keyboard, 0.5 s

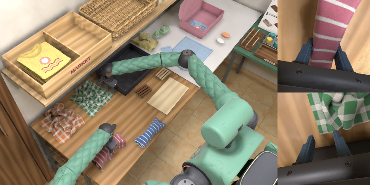R -145 1598 1235, -1 100 0, -80 -1 60, 40. L -127 1583 782, 0 100 0, 77 0 -64, 43. Base. Camera 2474, 3 80 61, 100 -4 0

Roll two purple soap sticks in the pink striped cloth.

L> d14 f10 s11 x3
